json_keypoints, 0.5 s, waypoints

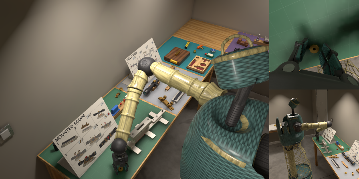R 518 96 22, 0 0 -100, -59 -81 0, 47. Base. Camera 46 705 1347, 39 -63 -66, -85 -53 1
{"arm": {"points": [518.1, 96.4, 141.7, 537.6, 122.9, 21.5, 498.0, 69.0, 21.8]}, "base": [0.0, 0.0, 0.000]}

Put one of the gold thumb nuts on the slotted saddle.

{"arm": {"points": [517.9, 96.3, 142.5, 523.5, 103.9, 22.5, 511.7, 87.8, 22.5]}}
